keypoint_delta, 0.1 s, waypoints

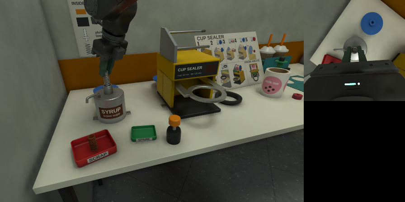R -169 182 562, -37 90 23, 53 0 85, 20. Camera 372, -1 48 88, 100 2 0

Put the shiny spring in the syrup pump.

R500509499510500518488500484
